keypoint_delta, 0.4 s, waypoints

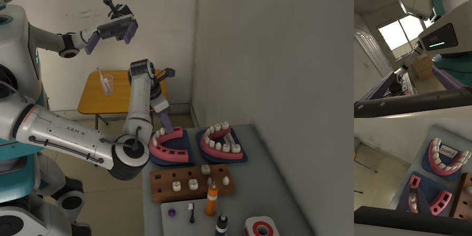R -21 636 792, 29 94 15, 45 0 -90, 21. L -218 360 869, -6 7 -100, -95 31 8, 128. Base. Camera 690, 1 60 80, 100 -2 0

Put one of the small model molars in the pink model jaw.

R500502500492500517509500483 B500500500
